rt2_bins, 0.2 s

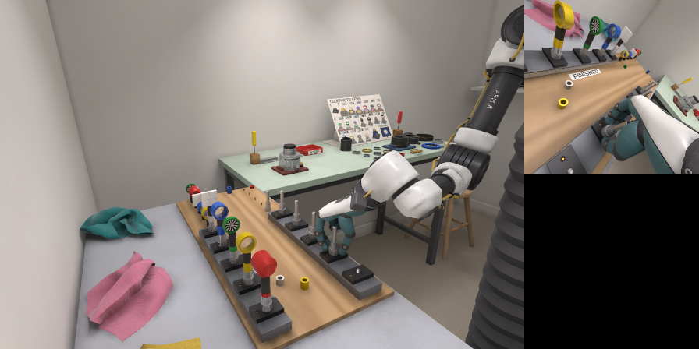R 441 -409 62, 0 0 -100, 6 -100 0, 21, tips 14 27 124, 24 64 125, 5 63 125, -10 42 56, -22 41 51. Base. Camera 979 -102 459, -67 -66 -34, -69 72 -4

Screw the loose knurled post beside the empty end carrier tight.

0 128 128 128 129 129 216 194 129 129 128 128 128 128 128 130 128 128 127 130 128 127 129 128 128 128
